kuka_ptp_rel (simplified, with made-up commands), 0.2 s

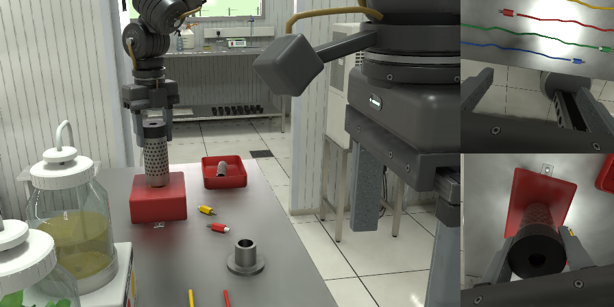R joints 106 12 -137 59 -58 35 -161, 671 -256 1049, 0 0 -100, -85 -52 0, 55. L joints -35 130 33 119 -66 23 147, 435 414 1160, 0 0 -100, 0 -100 0, 110. Torso joints 835. Base. Camera 559 657 1323, -6 -94 -33, -100 7 -2

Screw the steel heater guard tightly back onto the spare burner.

R: PTP_REL {A1 -0.21, A2 -0.15, A3 -0.20, A4 -0.51, A5 0.10, A6 0.27, A7 -0.21}
R: GRIP(46.7)
L: PTP_REL {A1 -0.16, A2 0.18, A3 0.06, A4 -0.16, A5 0.06, A6 0.06, A7 0.03}
